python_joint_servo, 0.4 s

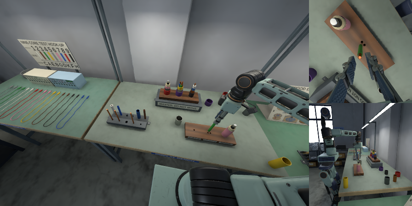R joints 86 71 99 120 -70 88 -30, 397 -161 1036, 1 -1 -100, -91 42 -2, 28. Torso joints 419. Base. Head 10 48. Camera -2 149 1554, 66 12 -74, 17 -98 0
arm.servo_j([1.494, 1.237, 1.726, 2.091, -1.219, 1.528, -0.517])
arm.gripper.move(0.028)
torso.move(0.419)
base.move(0.000, 0.000, 0.000)
head.move(0.176, 0.835)

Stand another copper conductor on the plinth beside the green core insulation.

arm.servo_j([1.386, 1.131, 1.794, 2.145, -1.099, 1.506, -0.218])
head.move(0.178, 0.834)
